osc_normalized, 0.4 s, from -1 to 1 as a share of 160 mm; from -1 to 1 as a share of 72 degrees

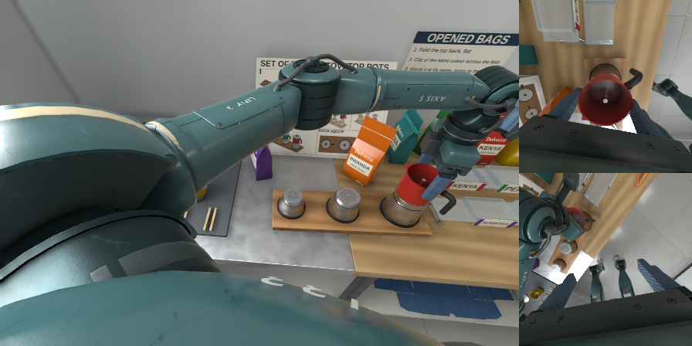R 477 -55 376, 0 0 -100, 0 -100 0, 110. L 592 35 152, 1 -1 -100, -88 -47 -1, 83. Base. Head 45 47. Camera 86 56 537, 48 48 -73, 71 -71 0

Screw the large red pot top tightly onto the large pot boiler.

[0.000, 0.000, 0.000, 0.000, 0.000, 0.000, -1.00, -0.003, 0.001, -0.008, 0.010, -0.003, -0.551, -0.33, 0.000, 0.000, 0.000, 0.000, 0.000]
